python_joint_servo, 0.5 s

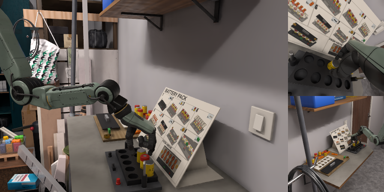R joints 78 21 79 14 -66 -23, 275 -603 73, 0 1 -100, 55 -84 -1, 27, tips 19 24 149, 19 88 150, 8 53 84, -14 48 78. Torso joints 790. Base. Camera -422 -1006 453, 85 49 -20, 50 -87 2
arm.servo_j([1.358, 0.370, 1.382, 0.244, -1.157, -0.395])
arm.gripper.move(0.027)
arm.move_thumb(0.019, 0.024, 0.149)
arm.move_index(0.019, 0.088, 0.150)
arm.move_middle(0.008, 0.053, 0.084)
arm.move_ring(-0.014, 0.048, 0.078)
torso.move(0.790)
base.move(0.000, 0.000, 0.000)

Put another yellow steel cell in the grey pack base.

arm.servo_j([1.318, 0.376, 1.586, 0.204, -1.354, -0.306])
arm.gripper.move(0.026)
arm.move_thumb(0.019, 0.025, 0.149)
arm.move_index(0.019, 0.087, 0.150)
arm.move_middle(0.008, 0.053, 0.088)
arm.move_ring(-0.014, 0.048, 0.079)
